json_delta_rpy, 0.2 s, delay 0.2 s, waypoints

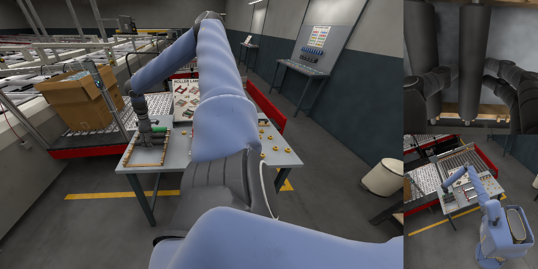R 605 -701 44, 1 1 -100, -32 95 1, 36, tips 0 -30 177, 15 29 178, -15 29 178. Base. Head -74 37. Camera 79 -93 653, 22 -77 -60, -96 -28 0

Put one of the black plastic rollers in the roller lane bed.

{"arm": {"position": {"x": 0.7, "y": -0.5, "z": -0.8}, "rotation": {"roll": -0.3, "pitch": 0.8, "yaw": -0.5}, "grip": 0.12, "thumb": {"thumb_x": 0.0, "thumb_y": 29.0, "thumb_z": -12.2}, "index": {"index_x": 0.0, "index_y": -24.0, "index_z": -8.1}, "middle": {"middle_x": 0.0, "middle_y": -24.8, "middle_z": -8.7}}, "base": {"forward": 0.1, "left": 0.0, "turn_left": 0.0}, "head": {"pan": 0.8, "tilt": 0.1}}
